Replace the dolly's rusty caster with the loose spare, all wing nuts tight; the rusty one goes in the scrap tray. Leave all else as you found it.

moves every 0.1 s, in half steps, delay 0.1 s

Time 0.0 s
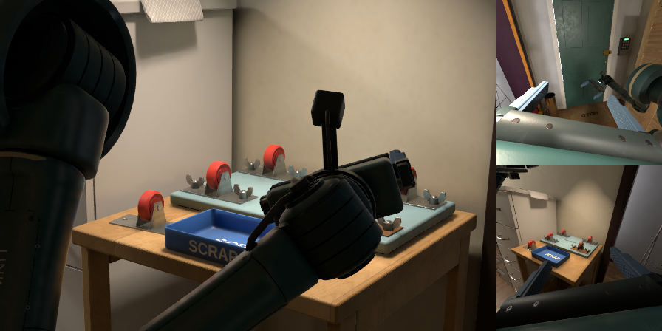C514 R525551445515508599594468488110e454585377 L479498513566506425427527437110e395553550

hold
B499498504
B497492513
B495485525
B493477537
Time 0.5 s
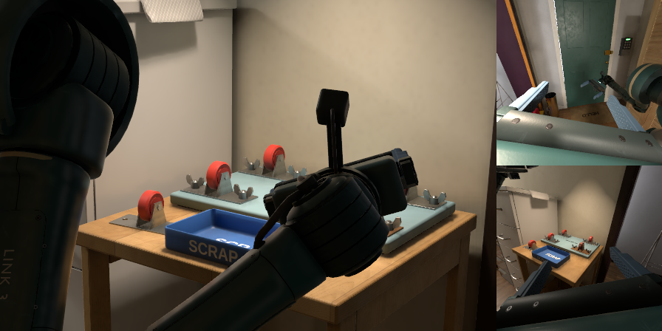C514 R526550446513508599594468490110e456585377 L478498513568506427428527436110e394553548

B491472545
B490468551
B489467554
B490468553
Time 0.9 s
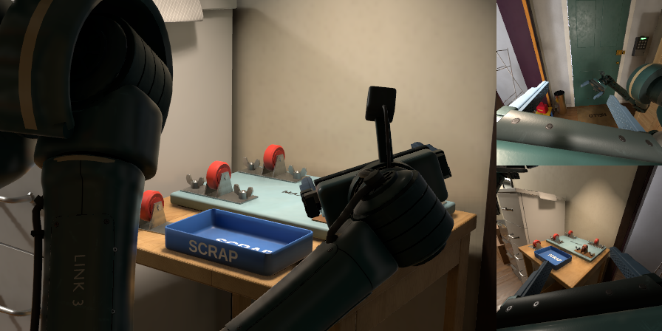C514 R534551454497508600595468505110e477585375 L476498513579506439440527425110e387553533

B491471548
B492475541
B494481531
B496489519
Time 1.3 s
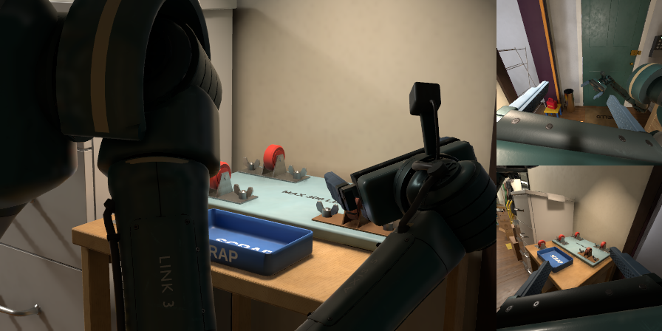C514 R539551461484508598593468517110e492585375 L474498512586507449449527418110e383553521

hold
hold
hold
hold
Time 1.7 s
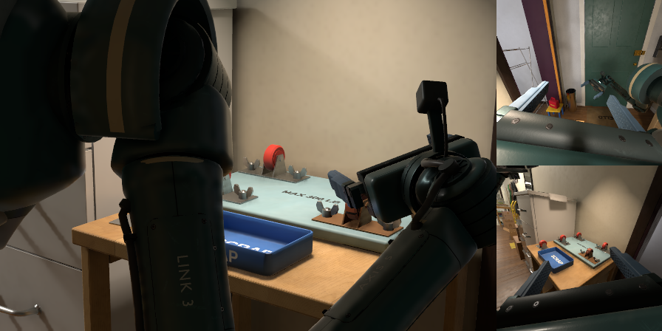C514 R539551462483508598593468518110e493585376 L474498513586506450450527417110e382553520

hold
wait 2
R500494500e500494500 L500494500e500494500
R500480500e500480500 L500480500e500480500
R500462500e502464501 L500462500e500464500
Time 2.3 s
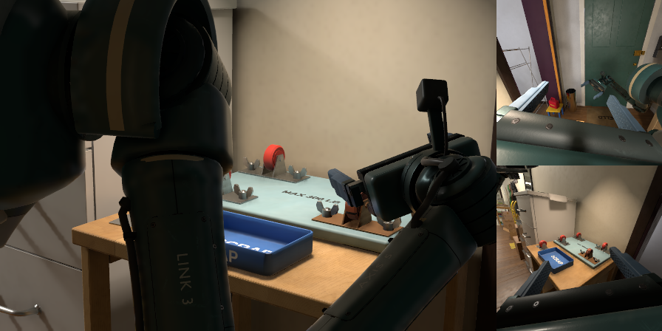C514 R539549462483508598593468518110e494583376 L474496513586506450450527417110e383551520

R500452500e504456499 L500450500e501452502
R500448500e507454498 L500448500e501450502
R500454500e502458499 L500454500e499456502
R500458500e500460500 L500460500e500460500
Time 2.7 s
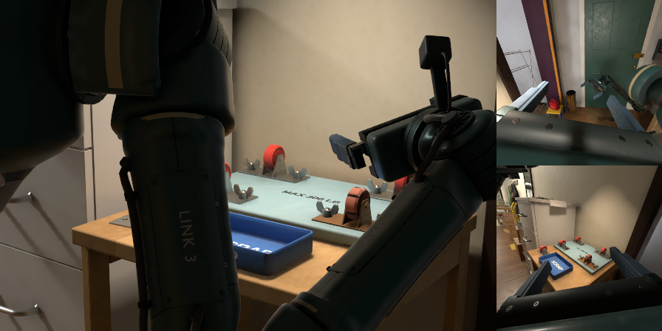C514 R539539462483508598593468518110e495576375 L474487512586506450450527417110e383543521

R500466500e496462501 L500466500e499464498
R500478500e489468503 L500478500e497476495
hold
hold
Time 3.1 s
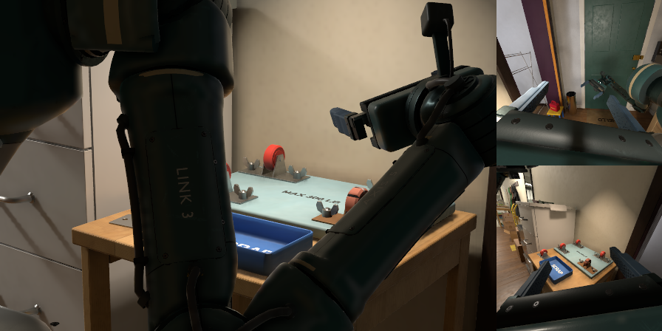C514 R539533462483508598593468518110e493567376 L474480512586506450450527417110e383535520

hold
hold
hold
R495510524493492502460
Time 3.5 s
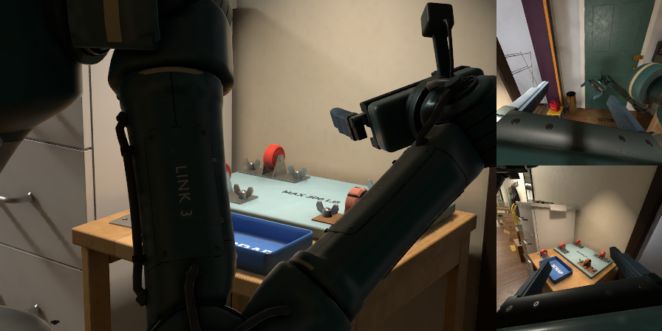C514 R539533462483508598593468518110e493568376 L474481512586506450450527417110e383535520

R492522548486486504460 L500500500
R491530566480480505460
R489532574476478503460
R487536580474476503460
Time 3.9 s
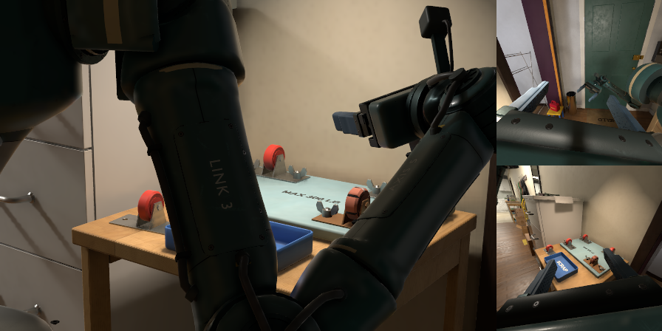C514 R538538473471518594591474532083e503566377 L474480512586506450450527417110e383535520

R487538582474476503460
R489538582475476501463
R489536582475478501500
R489536582473478499500
